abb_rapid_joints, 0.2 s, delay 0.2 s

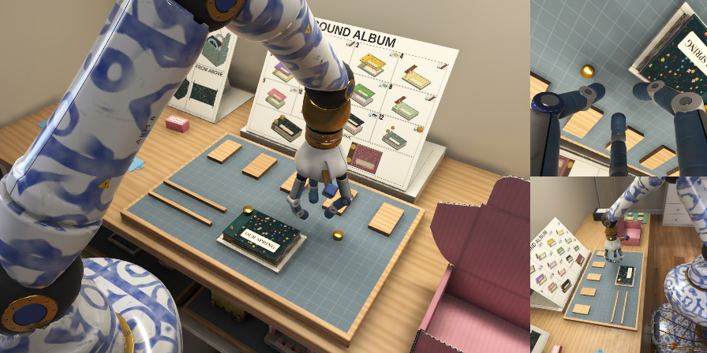R joints 28 34 18 103 -14 45 -100, 509 -111 95, -1 1 -100, -11 99 1, 35, tips 0 -25 147, 23 13 147, -22 13 146. Torso joints 530. Base. Camera -47 -367 658, 65 43 -63, 55 -83 0
MoveAbsJ [28.0,33.9,18.1,103.3,-13.7,45.3,-99.6], vmax, fine, tool0;
g_MoveTo 35.3;
Set_thumb [0.0,-25.3,146.8];
Set_index [22.7,12.9,146.6];
Set_middle [-22.2,12.6,146.3];
Set_torso [530.0];
Set_base [0.0,0.0,0.0];

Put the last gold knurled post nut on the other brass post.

MoveAbsJ [34.0,41.2,21.5,97.8,-20.5,44.8,-121.9], vmax, fine, tool0;
g_MoveTo 35.4;
Set_thumb [0.0,-25.5,146.4];
Set_index [22.4,12.8,146.5];
Set_middle [-22.6,13.1,145.9];
